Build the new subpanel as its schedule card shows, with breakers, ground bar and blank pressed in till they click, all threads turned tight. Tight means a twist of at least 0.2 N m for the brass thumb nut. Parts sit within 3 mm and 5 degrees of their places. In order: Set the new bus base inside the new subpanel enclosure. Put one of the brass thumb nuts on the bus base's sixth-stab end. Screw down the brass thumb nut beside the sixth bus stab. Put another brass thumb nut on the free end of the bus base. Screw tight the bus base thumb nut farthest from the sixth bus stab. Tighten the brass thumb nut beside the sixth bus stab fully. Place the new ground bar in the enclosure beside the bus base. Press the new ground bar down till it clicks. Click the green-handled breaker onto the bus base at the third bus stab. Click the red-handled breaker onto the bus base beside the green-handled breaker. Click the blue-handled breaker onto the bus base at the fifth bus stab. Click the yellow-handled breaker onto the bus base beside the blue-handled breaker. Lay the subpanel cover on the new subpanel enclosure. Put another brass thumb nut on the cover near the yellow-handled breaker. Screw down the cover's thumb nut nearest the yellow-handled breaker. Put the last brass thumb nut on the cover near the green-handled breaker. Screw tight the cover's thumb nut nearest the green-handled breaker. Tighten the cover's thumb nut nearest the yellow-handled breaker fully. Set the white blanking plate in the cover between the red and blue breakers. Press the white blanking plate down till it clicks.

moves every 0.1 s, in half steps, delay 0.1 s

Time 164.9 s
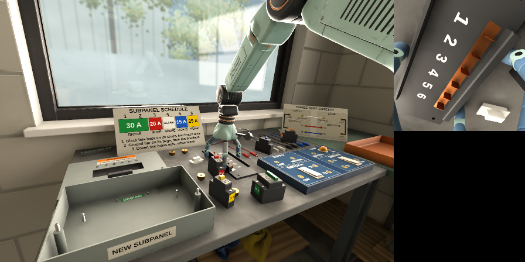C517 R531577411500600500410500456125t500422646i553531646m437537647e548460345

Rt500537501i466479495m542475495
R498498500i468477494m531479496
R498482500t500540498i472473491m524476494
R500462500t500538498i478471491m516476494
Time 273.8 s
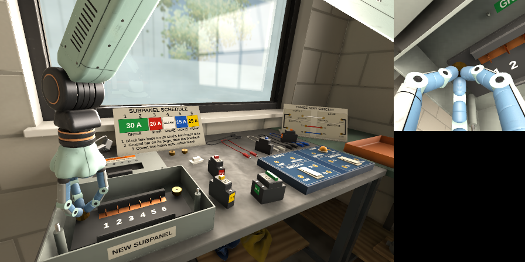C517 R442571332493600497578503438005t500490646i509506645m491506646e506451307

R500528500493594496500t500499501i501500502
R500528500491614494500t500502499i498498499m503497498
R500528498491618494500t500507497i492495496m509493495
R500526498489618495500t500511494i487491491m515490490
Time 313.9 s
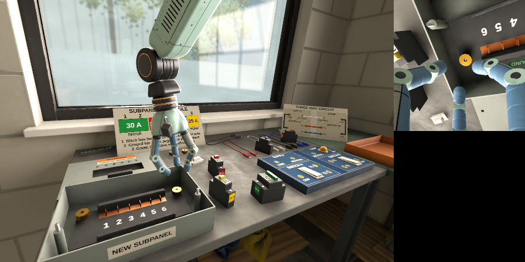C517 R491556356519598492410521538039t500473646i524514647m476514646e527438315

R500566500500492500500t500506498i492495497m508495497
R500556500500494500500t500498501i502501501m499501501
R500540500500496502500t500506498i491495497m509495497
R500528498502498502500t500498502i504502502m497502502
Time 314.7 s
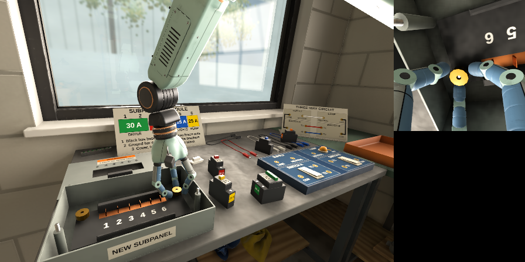C517 R491574355519598493407520532030t500476646i520512646m480511646e521447320

R498502500500462498500t500510500
Rt500505500
Rt500499499i497498500m504498500
Rt500498499i496498500m500501500
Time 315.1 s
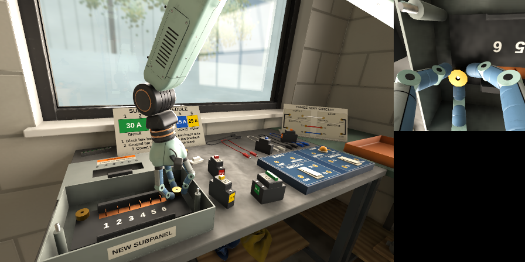C517 R491574355521598499403521509023t500480648i517510646m483510647e520446319

Rt500503499i499500500m501500500
Rt500512496i491495495m510495495
Rt500520492i482490489m520489489
Rt500523488i475486483m526485482
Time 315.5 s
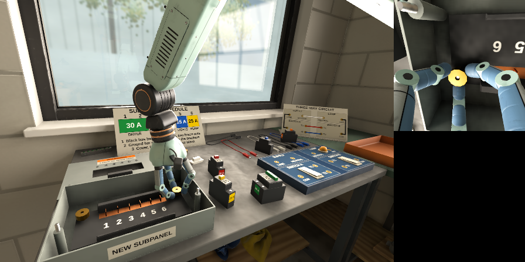C517 R490574355521598499403521509021t500480647i515509646m484509646e520446319

R500502502500506500500
R500504502500512500500i477487484m525486483
R500504502498514500500
R500504502498514500500
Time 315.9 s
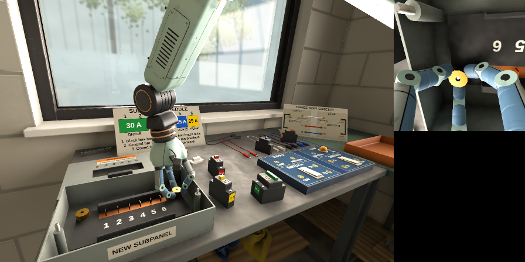C517 R491575355521598498403521513018t500482646i514507645m485509645e520447319

R500504502500516500500
R500504500500516500500i475490485m523485485
R500504500500516500500
R500504500500516500500
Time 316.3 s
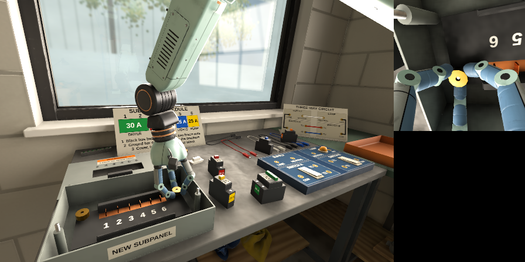C517 R491575355520598495405521523018t500482646i515506645m486509645e520447320

R500504500500516502500
R500502500501516504500i473492484m521483485
R500502500501516504500
R500502500501516504500i472494484m520481485
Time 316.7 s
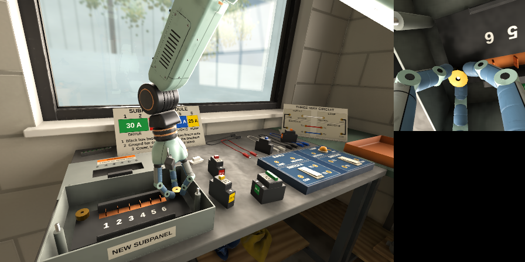C517 R491575355518598493408519534018t500482646i516505645m487510645e521447321

R500502500503516505500
R502502500503516505500
R502502500503518505500i471496483m519479485
R502500500503518505500
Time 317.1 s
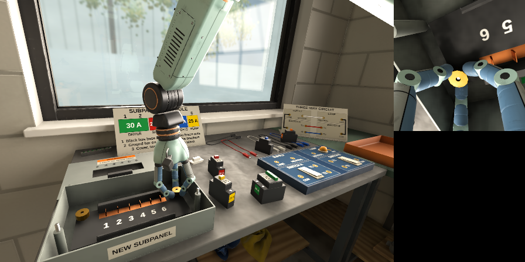C517 R491575355514599494411515544018t500482646i516504645m487511645e523446321

R500500500503516507500
R502500500503516507500i470497483m518477484
R502500500503516505500
R500500500503516503500i469498483m518476484
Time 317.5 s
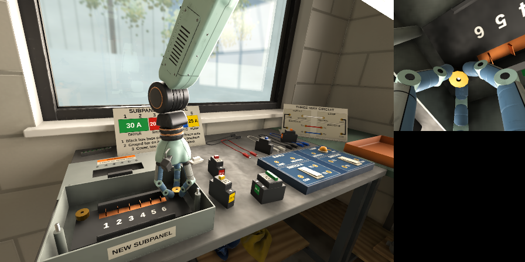C517 R491575355509599494416510554018t500483646i516504645m487511645e524444320

R500500500502510502500
hold
Rt501519490i469499483m518475484
hold
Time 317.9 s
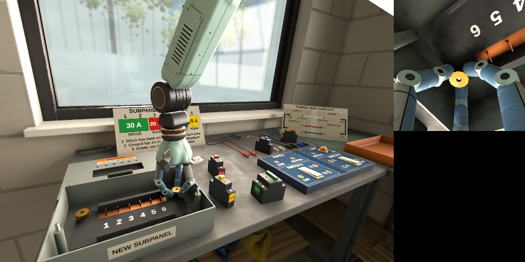C517 R491575355507600495420508559018t500483646i516505645m487511645e525444320

hold
R498500502494468488500t500510496i483498493m511488493
R496500501488440479500t500501500i500499500m501500500
R496500501491458484500t500498500i502500500m499502500
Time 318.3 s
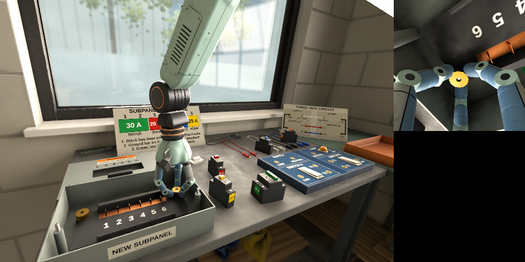C517 R491575355511599494415512551018t500483646i515506646m486511646e524445320

Rt500497499i504500500m498503500
R502502502500498500500t500494499i507504500m495505500
Rt500493499i507505500m493505500
Rt500495500i504505500m492504501
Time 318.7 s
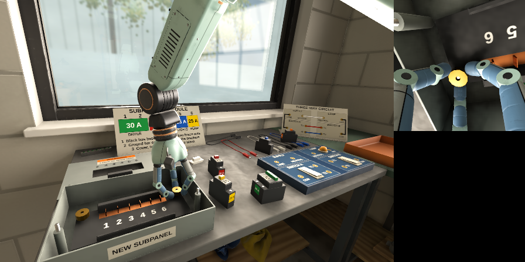C517 R491574355519598494408520533026t500478646i519508646m484511645e521447321

R498500502500496500500t500499501i503505501m491503502
R498500502498472498500i503505502m491503502
R496500501498450498500t500504501i497501502m499500502
R496500501500462498500t500512500i492496501m499502501
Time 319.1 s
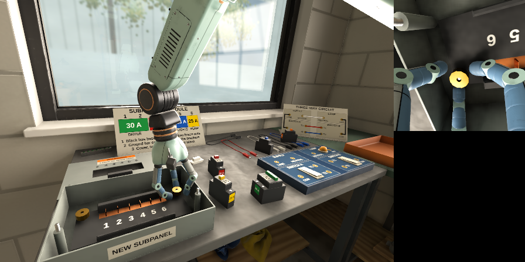C517 R491574355520598495405520525034t500474646i521512645m478511646e521447320

R497502503500486500500t500508500i494496501m501502500
R500502502498496500500t500508496i491494495m512494495
Rt500514492i484490489m522488489
Rt500519488i478487483m526485484
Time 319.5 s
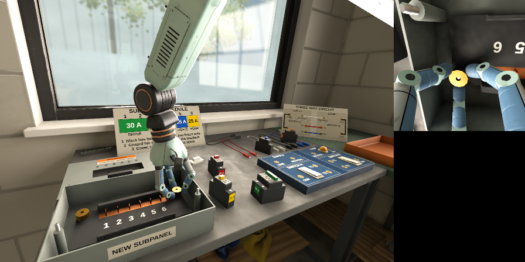C517 R491574355521598498403521509023t500481647i515509646m481511646e520446319

Rt500517491i482489488m520489489
R500502500500506500500t500518490i480489487m521490488
R500504502500512500500i480488486m522489487
R498504502500514500500t500516492i482490489m519491489
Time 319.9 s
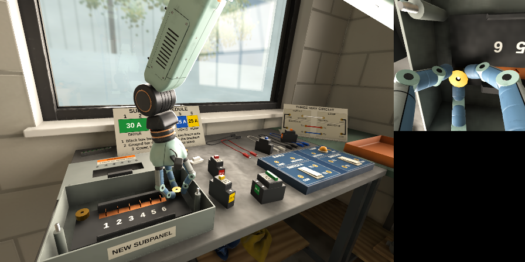C517 R491575355521598498403521510019t500482646i514508645m484508645e520447319

R498504500500516500500t500517491i480489487m520489488
R500502500500516500500t500519490i479490487m521489488
R500502500500516500500
R498504500500516500500i478490486m520487487
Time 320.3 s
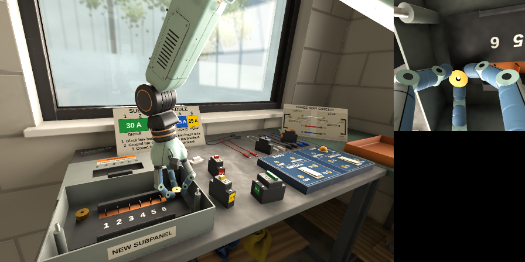C517 R491575355520598496404521521019t500481646i515507645m485509644e520447320

R498502500500514500500
R500502500500514502500
R500502500501516504500i478492487m519486488
R500502500501516504500
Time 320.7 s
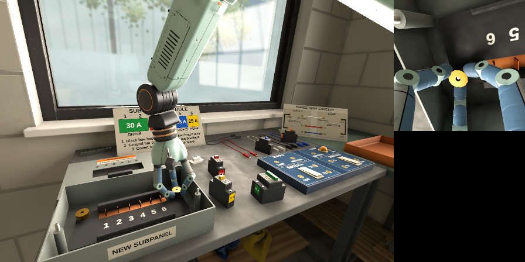C517 R491575355519598494407520531019t500481646i516505644m486510644e521447321

R500502500501516504500i477493487m518484488
R500500500503516505500
R500500500503516505500i476495487m517483488
R500500500503514505500
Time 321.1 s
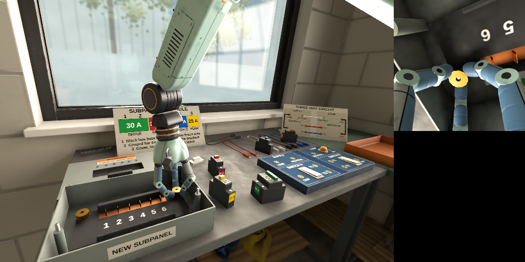C517 R491575355515599493411517542018t500482645i516504644m487510644e522446321

R502500500503514505500
R502500500503516507500t501518491i475497487m516481487
R500500500503516507500
R500500500503516505500t501517491i474498486m515479487
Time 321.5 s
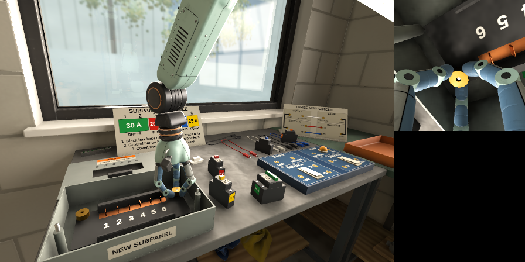C517 R491575355510599494415512552018t500483645i516504644m488511644e524445320

R500500500502514502500
R500500500502510502500t501517491i474499486m514477486
Rt501517491i473500486
Rt501517491m514476486
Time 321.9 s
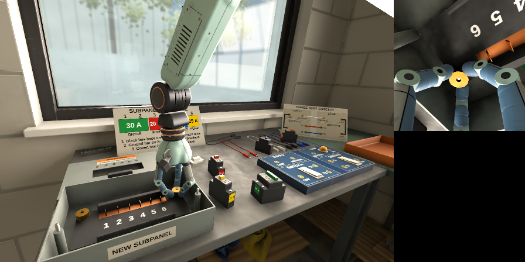C517 R491575355507600495420509559018t500483645i516503644m488512644e525444320

Rt502517491i473501486m513475486
Rt502517491
Rt502517491i472502486m513474486
R500500502498496498500t501513493i479498489m513482489
R498498502494468488500t500504498i493500497m504494497
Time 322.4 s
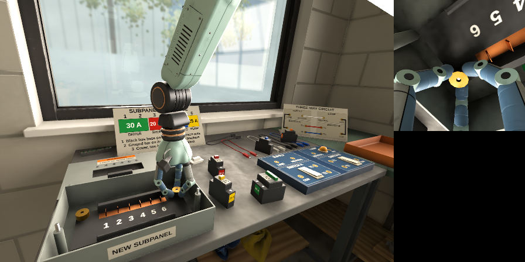C517 R491575355507600495420508560018t500483645i516504644m487511644e525444320

R496498501490444481500t500499500i501501500m499501500
R496498501491458486500t500497500i503501500m498502500
Rt500496500i504502500m497503500
R500500500t500494500i507506501m493503501
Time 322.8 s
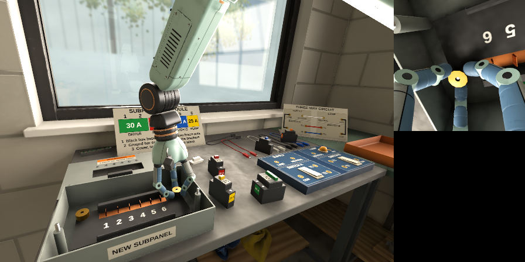C517 R491575355518598493408520534023t500479646i518505645m485512645e521447321

R500500500500500500500t500493501i505507502m490504502
Rt500496501i503506502m489503502
R499500504500496500500i502505501m489504502
R497500503500472500500i503505501m489504502
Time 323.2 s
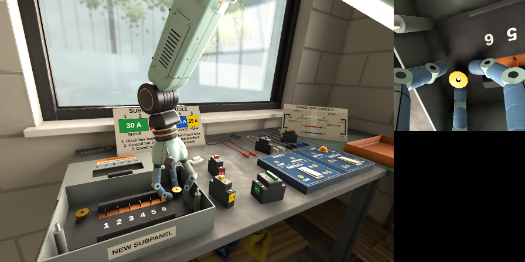C517 R491574355519598493408520533034t500473646i522510646m480513645e521447320

R497500503500452498500t500506500i496500501m500499501
R495500503500462498500t500512500i492496501m510497501
Rt500511500i491494500m512497500
Rt500503499i496497498m506498498
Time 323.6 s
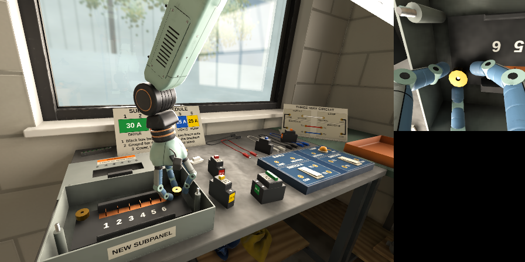C517 R490574355521598499403521510029t500479647i520512647m478510647e520446319

R500502500t500510494i489494493m513493492
Rt500517489i480489486m522487484
Rt500519489i479488486m525486483
R500502500498506500500
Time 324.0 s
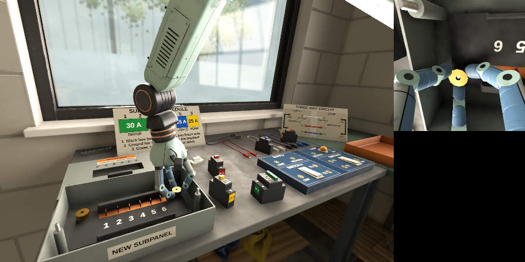C517 R490574355521598499403521509022t500481646i515508645m482510646e520446319

R500504498498512500500t500516492i483491490m521487486
R500504498498516500500t500517491i481490488m522486485
R500504498498516500500t500518490i480490487m523485484
R500504498497516497500i479490487
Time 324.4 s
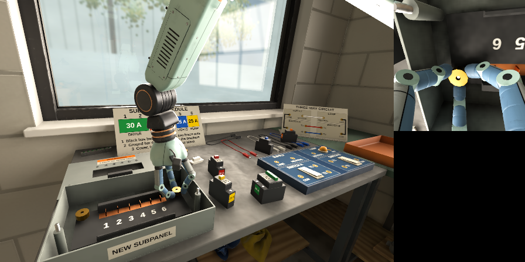C517 R491575356520598498403520515021t500481646i515508645m483511646e520447319

R500504498497518497500i479491487m522484484
R498504500496518499500m518486487
R498502500498516500500
R500502498500516502500t500519490i478492487m516486489
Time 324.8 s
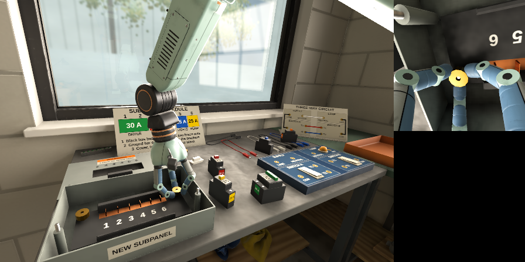C517 R491575356520598495406521526019t500481645i516507644m486509644e520447320

R500502498501518504500
R500502498501518504500
R500500498501516504500
R500500500503516505500i477494487m515484488
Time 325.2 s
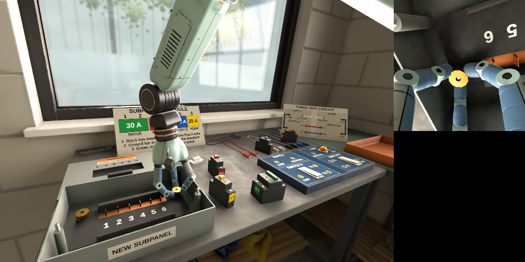C517 R491575355517598493409518536019t500481645i516506644m486510644e521447321

R500500500503516507500
R500500500503516507500i477495487m514482488
R502500500503516505500
R502500500503516505500
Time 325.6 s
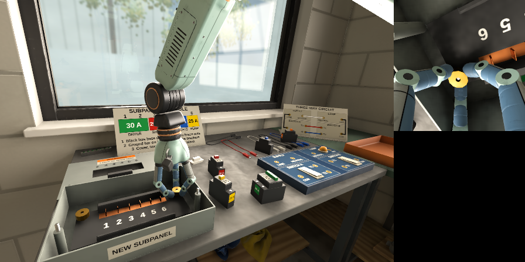C517 R491575355512599494413514547018t500482645i516505644m487510644e523445321

R502498500501516504500i476497488m513480489
R502498500503516505500
R502498500503516505500i475498487m512478488
hold
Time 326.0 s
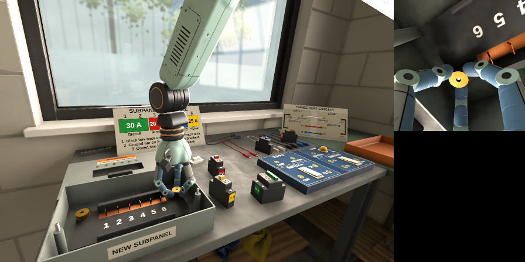C517 R491575355508600495418510556018t500483645i516504644m487511644e525444320

Rt501517491i474499486m512477487
R500500502500502500500
Rt501517491i474500486m512476487
hold
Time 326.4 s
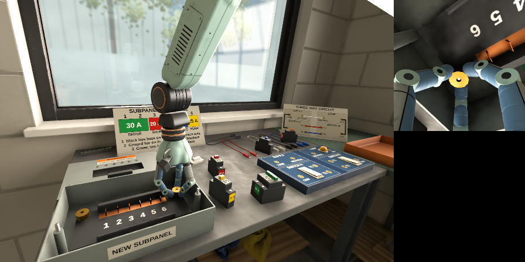C517 R491575355507600495420508559018t500483645i516504644m487511644e525444320

Rt501517491i473501486m512475487
R500498500500500498500t501513494i480498490m512483491
R500498502495486493500t500505498i493500498m504494498
R498500502492472488500t500499500i501500500m500501500
